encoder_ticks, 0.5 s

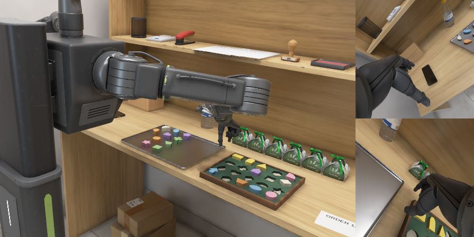R joints 82 52 -104 105 42 -55 73, 554 -209 63, -1 0 -100, 100 0 -1, 29, tips 12 10 104, 12 68 105, 5 37 62, -8 35 54, -19 34 49. L joints -56 71 82 131 83 -81 23, 361 413 281, 0 0 -100, -100 0 0, 81, tips 13 10 103, 18 -89 104, 3 -90 105, -11 -90 102, -24 -88 86. Torso joints 666. Base. Camera -454 -818 552, 72 61 -33, 66 -75 5
2976,2635,865,3245,2526,1417,2881,29,12,10,104,12,68,105,5,37,62,-8,35,54,-19,34,49,1409,2856,2978,3541,2996,1127,2306,81,13,10,103,18,-89,104,3,-90,105,-11,-90,102,-24,-88,86,666,0,0,2048

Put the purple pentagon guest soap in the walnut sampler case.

2950,2353,896,3129,2507,1296,2994,29,13,11,104,13,68,105,5,37,61,-8,34,55,-18,33,50,1410,2855,2979,3541,2997,1126,2305,81,13,10,103,18,-89,104,3,-90,105,-11,-90,102,-24,-88,86,666,0,0,2048
